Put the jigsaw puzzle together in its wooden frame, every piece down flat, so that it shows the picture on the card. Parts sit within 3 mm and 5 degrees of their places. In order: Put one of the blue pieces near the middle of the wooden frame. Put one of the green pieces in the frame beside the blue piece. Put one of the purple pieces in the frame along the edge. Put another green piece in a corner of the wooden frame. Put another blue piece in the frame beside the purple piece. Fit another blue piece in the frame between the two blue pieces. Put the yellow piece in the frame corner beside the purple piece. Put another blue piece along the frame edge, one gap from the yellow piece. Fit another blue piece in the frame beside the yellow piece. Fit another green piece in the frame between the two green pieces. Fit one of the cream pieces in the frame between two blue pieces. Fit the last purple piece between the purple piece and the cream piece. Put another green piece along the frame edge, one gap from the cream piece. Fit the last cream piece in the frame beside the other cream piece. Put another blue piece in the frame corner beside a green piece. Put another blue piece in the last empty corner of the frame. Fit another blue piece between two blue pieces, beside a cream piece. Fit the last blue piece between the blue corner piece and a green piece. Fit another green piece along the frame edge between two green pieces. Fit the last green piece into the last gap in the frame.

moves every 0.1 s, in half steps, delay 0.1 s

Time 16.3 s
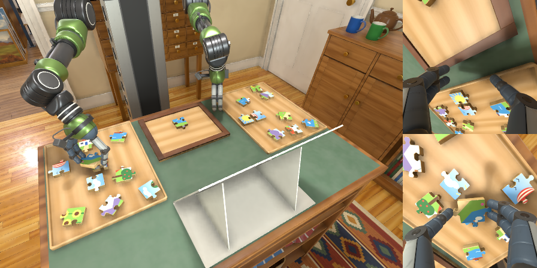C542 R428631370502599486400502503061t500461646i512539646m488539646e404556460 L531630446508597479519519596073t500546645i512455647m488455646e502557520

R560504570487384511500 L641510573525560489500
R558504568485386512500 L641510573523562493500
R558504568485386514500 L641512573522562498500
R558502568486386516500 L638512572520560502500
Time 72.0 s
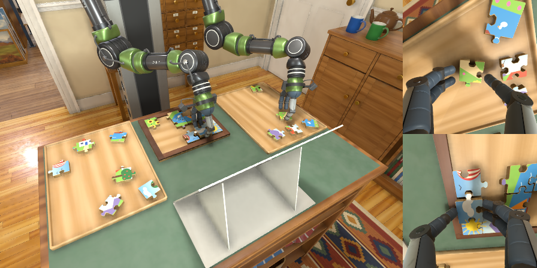C542 R509634408499600501452499588043t500469645i512530646m488530647e427590462 L593635438500600500495500400052t500535645i512466646m488466646e527587506

hold
R500504498 L500508496
R500506498500502502500 L500514496
R500510498 L500518496
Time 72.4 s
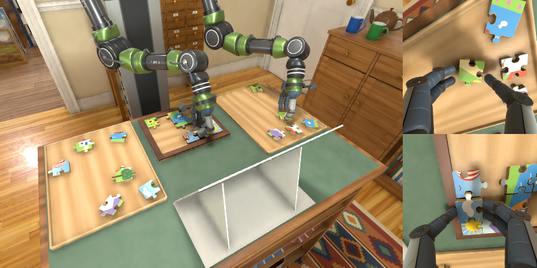C542 R509634408499600501452499588043t500469645i512530646m488530647e427590462 L593636438500600500495500400052t500535645i512466646m488466646e527587506

R500510498 L500520496
R500512498 L500518496
R500512498 L500514496t500497500i500503500m500503500
R500512498 Lm500502500
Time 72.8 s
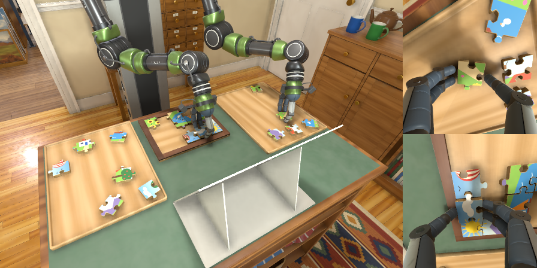C542 R509635408498600501453498588043t500469645i512530646m488530647e427590462 L593638437500600500495500400052t500535645i512466646m488466646e527587506

Rt500504500i500497500m500497500 L500506498t500497500m500503500
Rt500501500i500499500m500499500 Lt500495500i500505500m500505500
Rt500499500i500501500m500501500 Lt500495500i500505500
Rt500498500i500502500m500502500 Lt500495500i500505500m500505500
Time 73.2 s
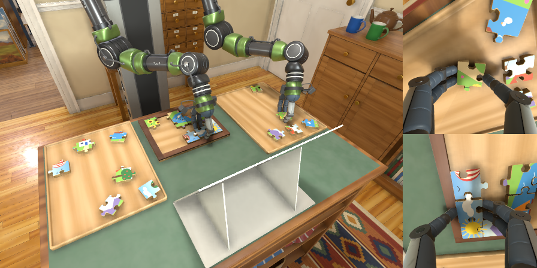C542 R509636408498600501453498588045t500468646i512531646m488531647e427590462 L593639437500600500495500400043t500531646i512470647m488470646e527587507

Rt500497500i500503500m500503500 Lt500499500i500501500m500501500
Ri500503500m500503500 L500504498502500502500t500496499i500502499m500503499
Rt500498500i500502500 Lt500494498i500503499m500504499
hold
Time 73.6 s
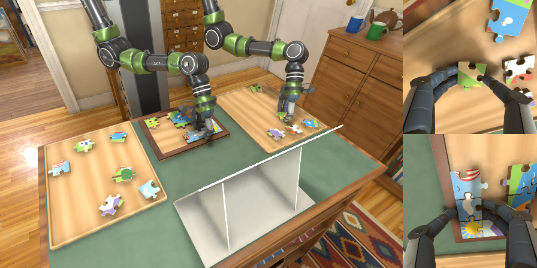C542 R509636408498600501453498588050t500466645i512533646m488533647e427590462 L593639438500600501495501400042t500530645i512471646m488471646e527587506

Rt500499500 Li500504500
Rt500499500 Lt500495499m500505499
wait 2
R500492496 L502494496
R497482494t500496500i500505501m500504500 L502484496
